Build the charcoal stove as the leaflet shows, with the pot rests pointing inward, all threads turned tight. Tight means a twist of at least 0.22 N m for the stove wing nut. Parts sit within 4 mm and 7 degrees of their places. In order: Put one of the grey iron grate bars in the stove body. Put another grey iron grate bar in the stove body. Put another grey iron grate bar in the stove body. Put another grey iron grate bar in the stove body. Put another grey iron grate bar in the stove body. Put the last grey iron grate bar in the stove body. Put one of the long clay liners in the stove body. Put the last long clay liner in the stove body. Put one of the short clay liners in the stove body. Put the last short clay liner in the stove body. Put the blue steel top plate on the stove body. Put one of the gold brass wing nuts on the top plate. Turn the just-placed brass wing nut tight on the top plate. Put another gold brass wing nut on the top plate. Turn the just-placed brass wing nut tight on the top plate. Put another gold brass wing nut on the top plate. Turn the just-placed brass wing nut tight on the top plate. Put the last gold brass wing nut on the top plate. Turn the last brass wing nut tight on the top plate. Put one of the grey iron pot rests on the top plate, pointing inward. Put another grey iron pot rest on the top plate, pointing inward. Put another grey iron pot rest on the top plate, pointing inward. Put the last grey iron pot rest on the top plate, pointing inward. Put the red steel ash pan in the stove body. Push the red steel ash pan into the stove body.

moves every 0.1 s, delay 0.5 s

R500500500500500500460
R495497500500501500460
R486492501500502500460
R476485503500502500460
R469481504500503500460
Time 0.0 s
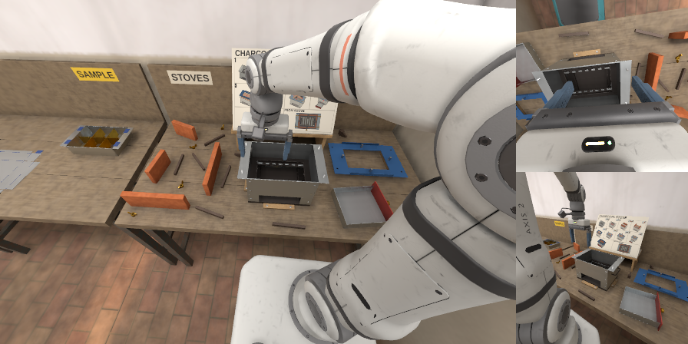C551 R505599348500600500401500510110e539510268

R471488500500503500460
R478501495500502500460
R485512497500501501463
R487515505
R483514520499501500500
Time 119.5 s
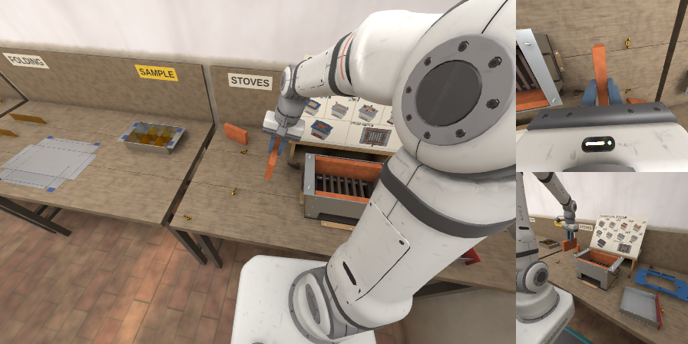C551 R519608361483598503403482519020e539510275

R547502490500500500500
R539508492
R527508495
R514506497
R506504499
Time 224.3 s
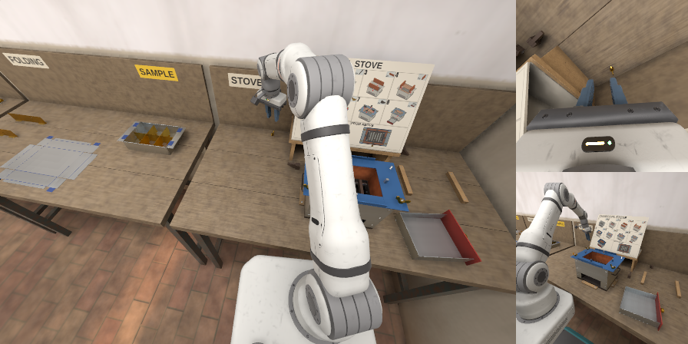C551 R517630434512598517416501554030e526546339

R502509502
R502505501500500500500
hold
hold
R500499499
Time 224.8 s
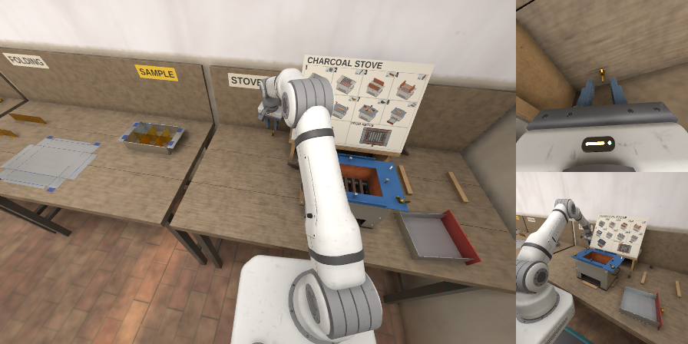C551 R519651444510597520409500542030e526558347

hold
R500501500
R501507502
R501513504500501500500
R502518505
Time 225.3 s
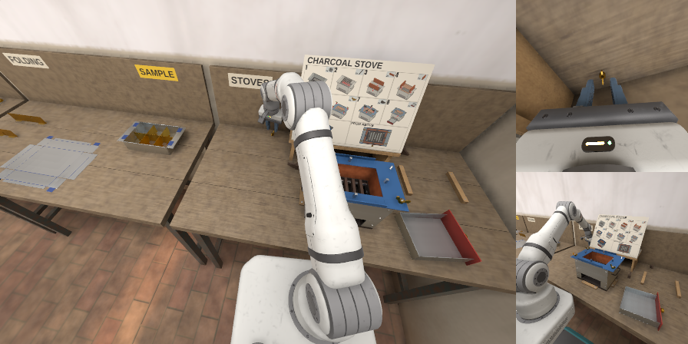C551 R519653444510597520409500542030e526559348

R502519504
R502515503
R501511503
R501506502
R500504500
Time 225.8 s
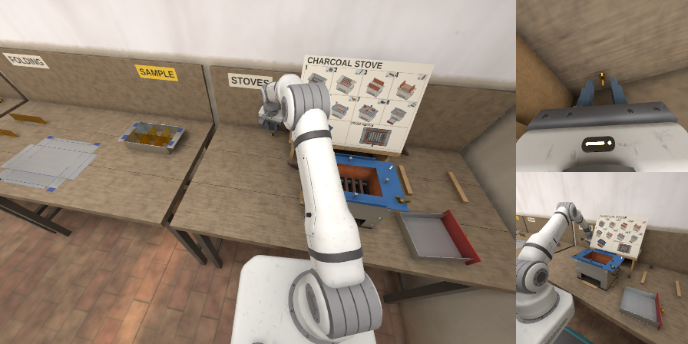C551 R519657445510597520410500543030e526562350

R500502500
hold
hold
hold
R500499499500500500470
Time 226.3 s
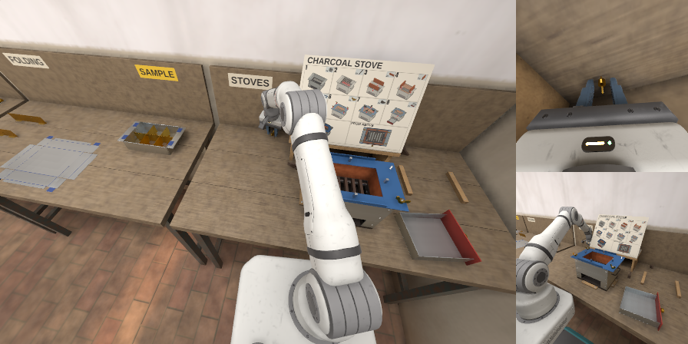C551 R520663447510597520410500543030e526566352

hold
hold
R500500500
hold
hold
